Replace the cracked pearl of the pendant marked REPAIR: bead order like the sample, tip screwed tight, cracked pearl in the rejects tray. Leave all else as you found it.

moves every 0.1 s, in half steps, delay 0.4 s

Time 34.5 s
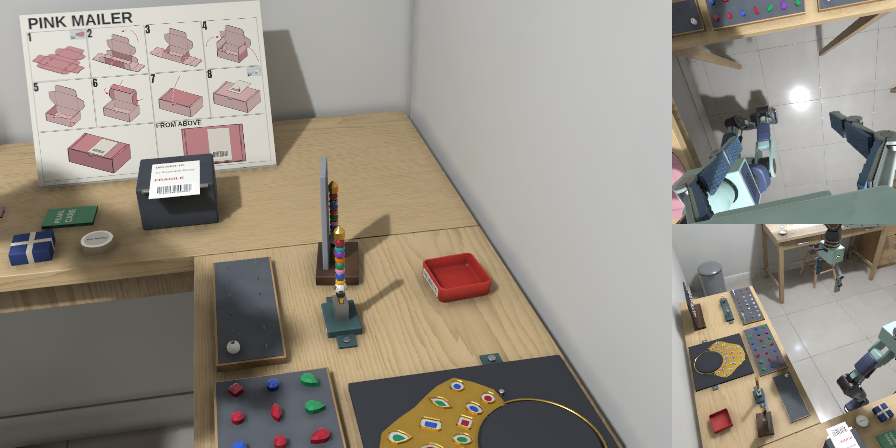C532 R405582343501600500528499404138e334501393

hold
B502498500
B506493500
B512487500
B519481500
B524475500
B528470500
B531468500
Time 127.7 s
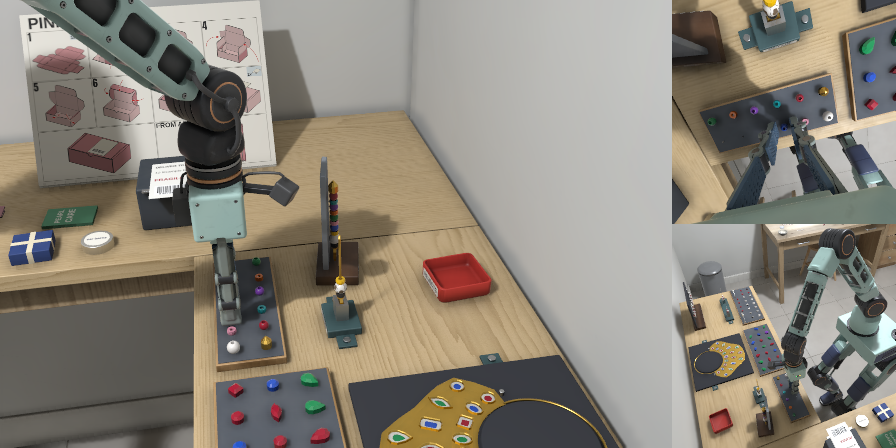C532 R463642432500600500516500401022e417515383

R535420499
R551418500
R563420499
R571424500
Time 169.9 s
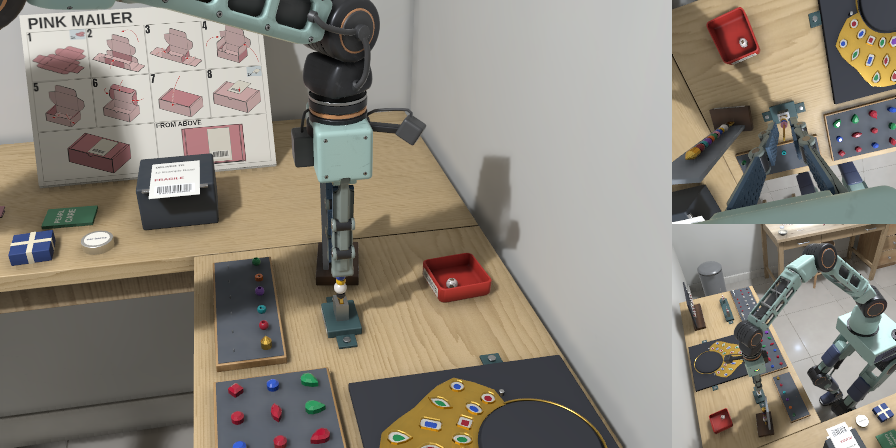C532 R499622431500600500516500401022e430526382

R445504552
R435532562
R435552562e494496520
R437562560e500502520
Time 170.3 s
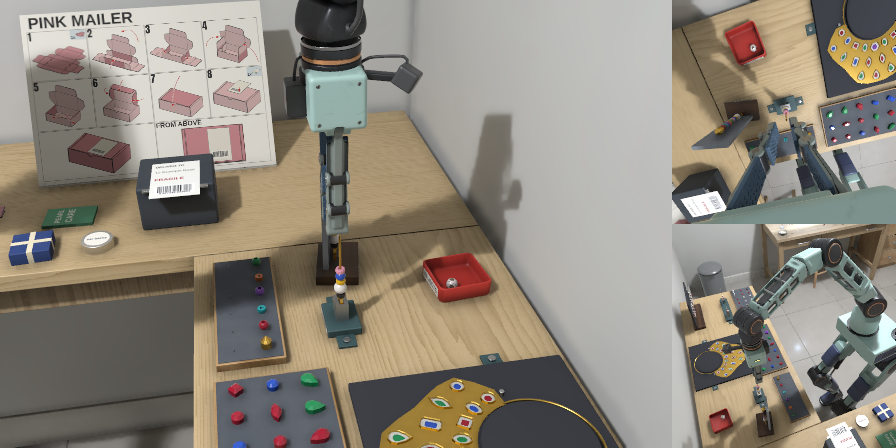C532 R497608433500600500516500401022e426522383

R437566560
R444570554
R454574544
R468566531
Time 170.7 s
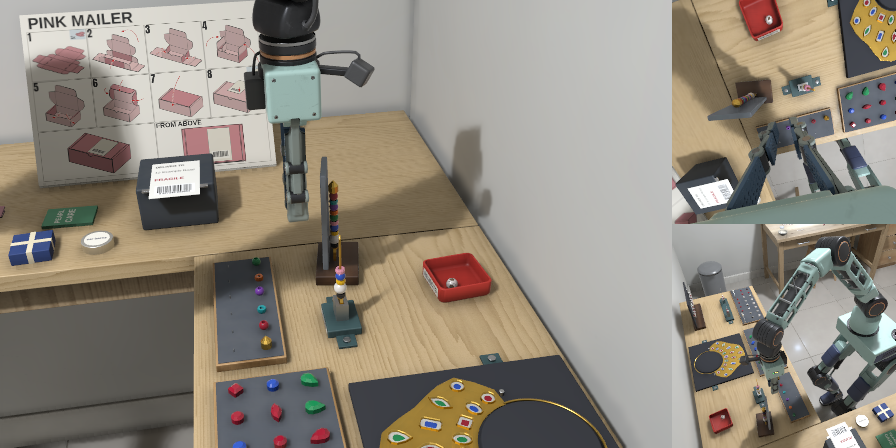C532 R485612444500600500516500401022e422519388

R481550516
R495528505
R498512500
hold
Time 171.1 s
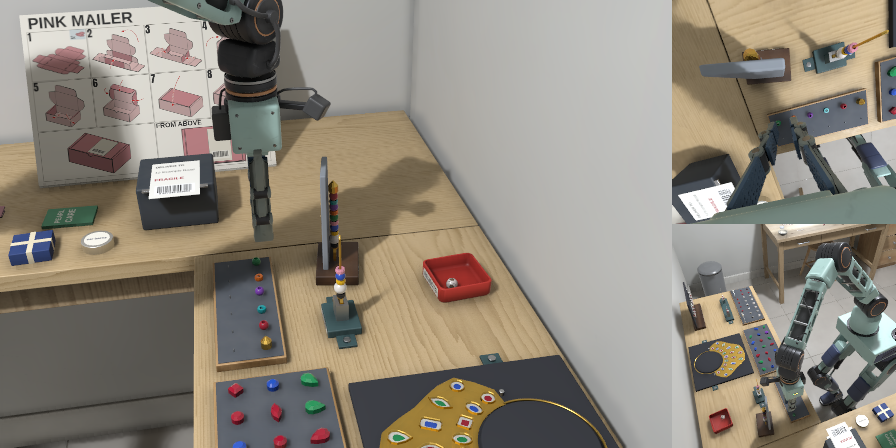C532 R473627456500600500516500401022e423521395

hold
hold
R498512500
R498524500
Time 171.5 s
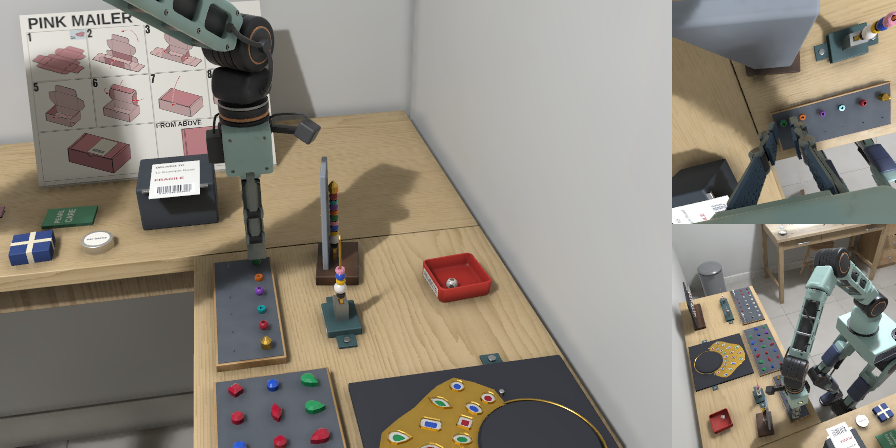C532 R469636460500600500516500401022e425524397

R498526500
R500520500
R500510500
hold
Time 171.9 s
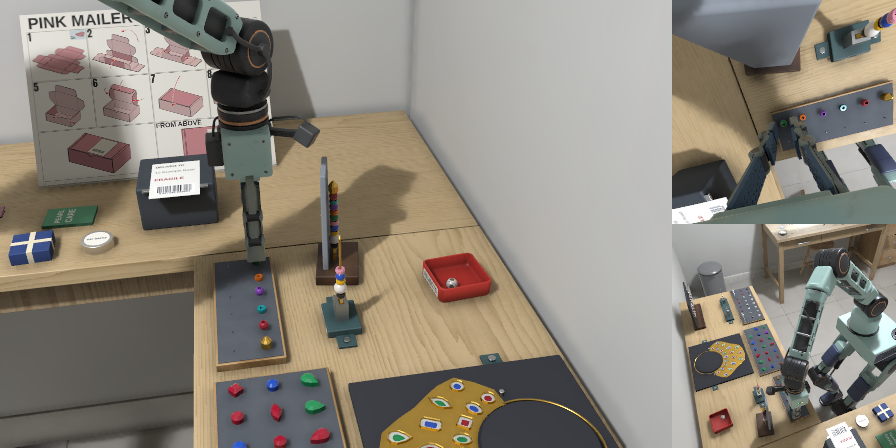C532 R469637460500600500516500401022e425524397

R500500500
hold
R500500500500500500485
hold
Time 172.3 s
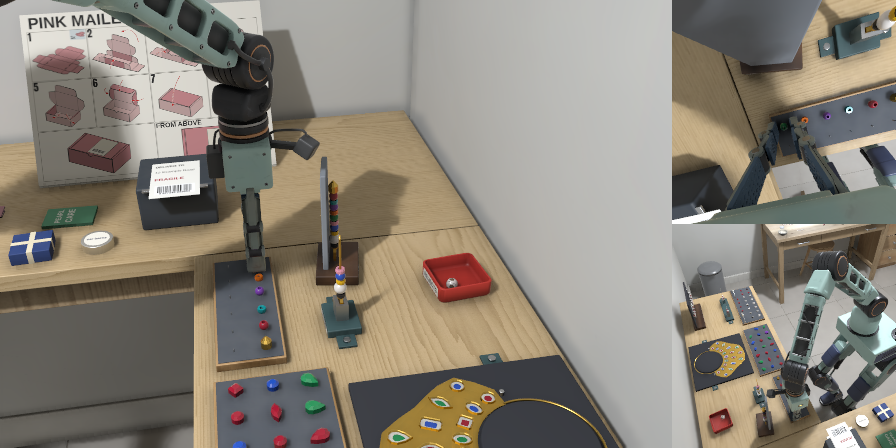C532 R469642460500600500516500401022e426525398

hold
hold
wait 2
R500498500
R500484500
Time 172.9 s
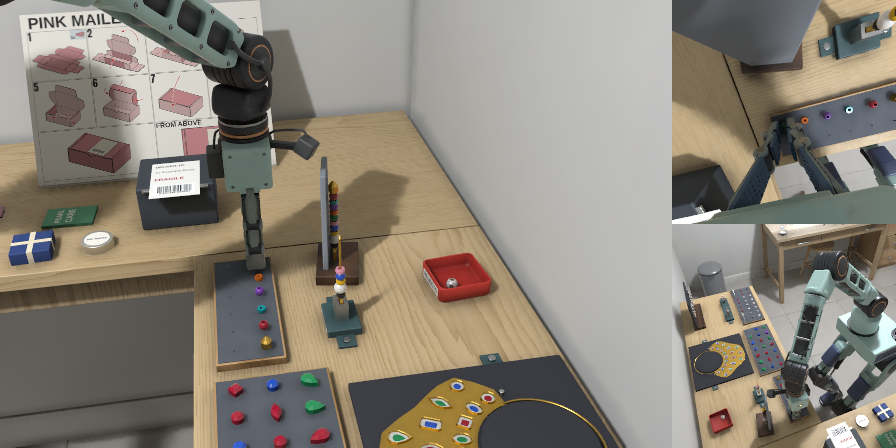C532 R469642460500600500516500401012e426525398

R504466499
R512442489
R526422476e484480471
R537416462e488482464
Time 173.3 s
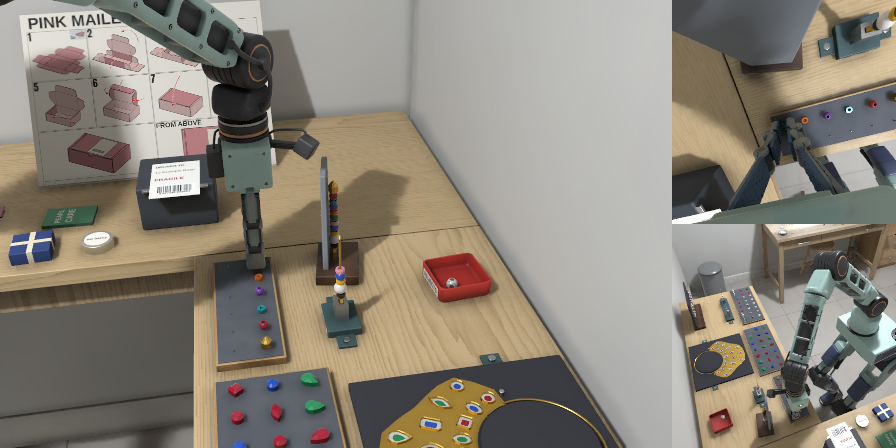C532 R469641460500600500516500401011e426525398

R550420453
R559424447
R560430443
R563436440
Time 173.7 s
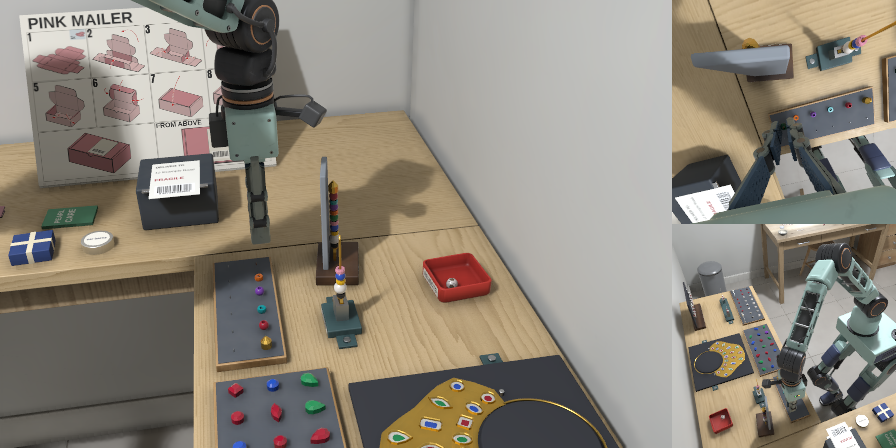C532 R472627456500600500516500401011e423521394

R567444437
R565470438
R556496446
R536522466
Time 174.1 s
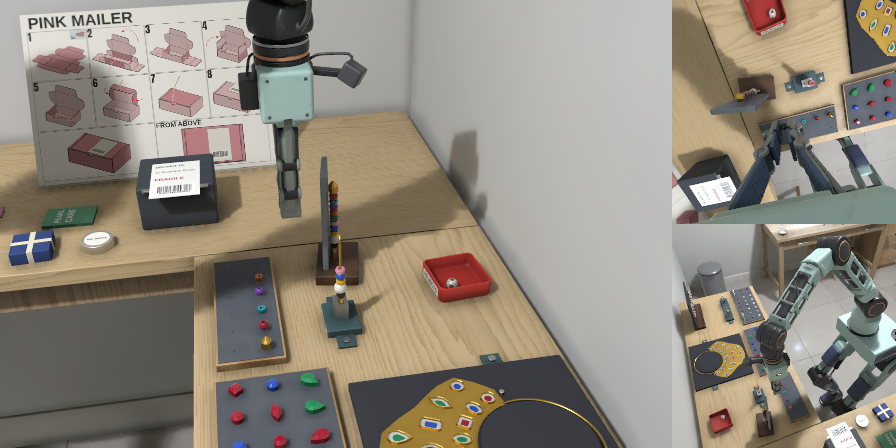C532 R485611444500600500516500401011e422519387

R517534484
R505534495
R502522500
hold
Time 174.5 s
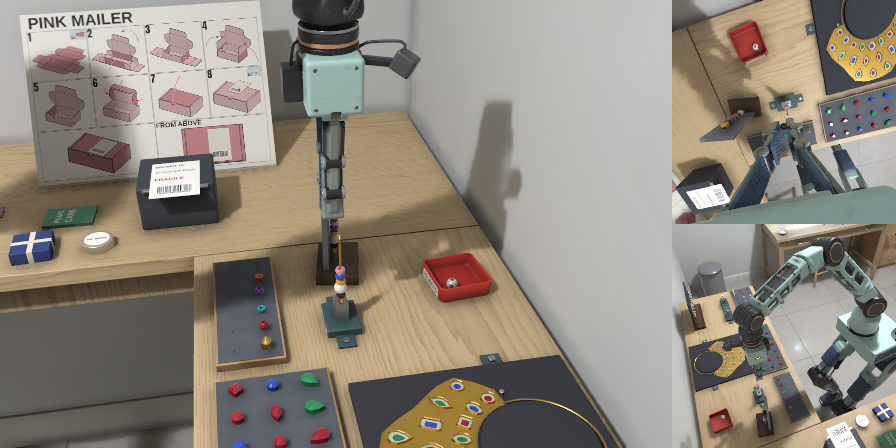C532 R497605433500600500516500401011e425521383

R498504500
hold
R500500500
R500500500
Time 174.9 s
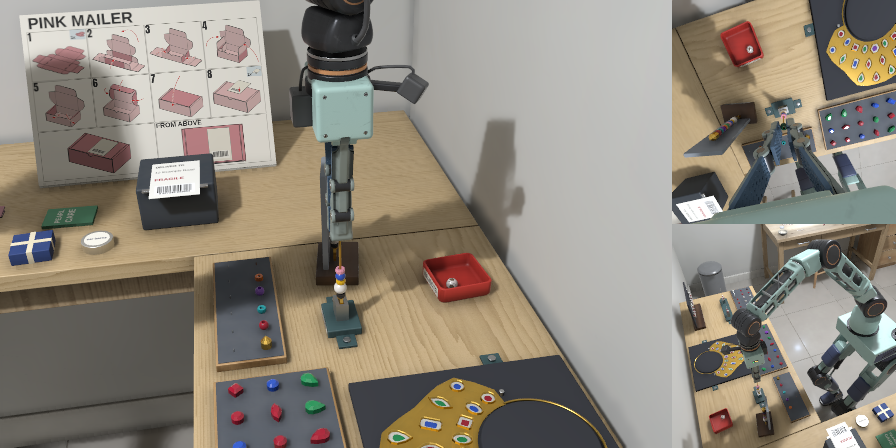C532 R499612430500600500516500401011e427523383

R500510500
R500524500e509508494
R500540500
R500548500
R500538502
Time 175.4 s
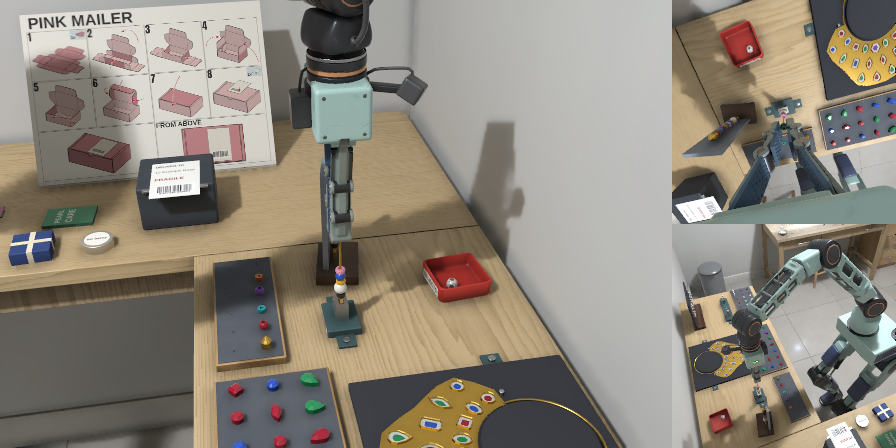C532 R499612430500600500516500401011e427523383

R500526500
hold
R500504500
hold
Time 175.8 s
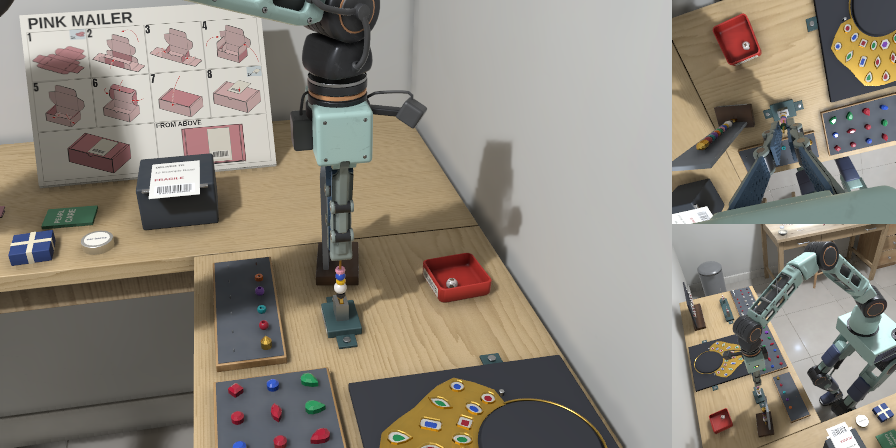C532 R499620430500600500516500401011e430525382

hold
R500498500500500500511
hold
hold
